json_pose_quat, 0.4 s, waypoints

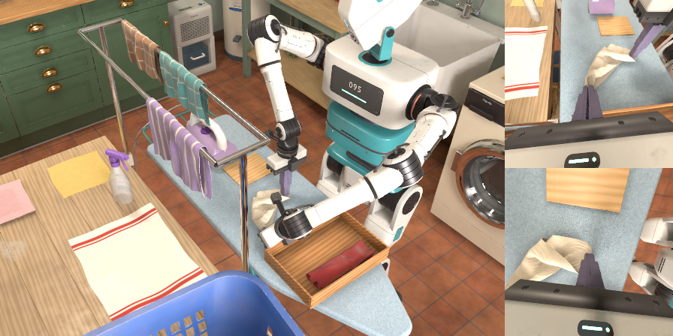R 370 -59 893, 1 0 -100, -100 8 -1, 0. L 565 66 934, -17 -63 -76, -99 9 15, 2. Base. Camera 1276 843 2102, -49 -58 -66, -76 65 -1
{"right": {"position": [0.370, -0.059, 0.893], "rotation": [0.003, -0.677, 0.736, -0.002], "gripper": 0.000}, "left": {"position": [0.565, 0.066, 0.934], "rotation": [0.297, 0.652, -0.674, 0.179], "gripper": 0.002}, "base": [0.000, 0.000, 0.000]}

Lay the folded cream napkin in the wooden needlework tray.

{"right": {"position": [0.361, -0.076, 0.890], "rotation": [0.001, -0.761, 0.648, -0.003], "gripper": 0.004}, "left": {"position": [0.566, 0.066, 0.933], "gripper": 0.003}}
